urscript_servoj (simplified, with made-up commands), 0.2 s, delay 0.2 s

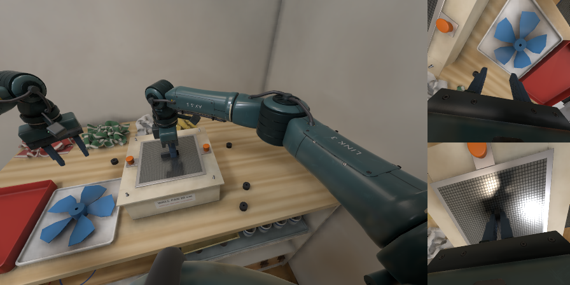R joints 86 0 -89 55 -94 89 -36, 550 22 133, 0 0 -100, -100 -1 0, 9. L joints 91 47 -89 77 -90 92 -122, 546 304 179, 0 0 -100, -46 89 0, 50. Torso joints 415. Base. Camera 112 -19 532, 74 -17 -65, -22 -98 0
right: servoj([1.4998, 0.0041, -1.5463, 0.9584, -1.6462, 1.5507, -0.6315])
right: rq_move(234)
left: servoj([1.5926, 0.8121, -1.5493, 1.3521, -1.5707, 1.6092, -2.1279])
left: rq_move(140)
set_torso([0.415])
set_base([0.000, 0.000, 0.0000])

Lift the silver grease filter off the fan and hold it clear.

right: servoj([1.5397, 0.0117, -1.5258, 0.9722, -1.6251, 1.5882, -0.6264])
right: rq_move(255)
left: servoj([1.5927, 0.8134, -1.5493, 1.3544, -1.5709, 1.6089, -2.1268])
set_base([0.000, 0.000, 0.0001])
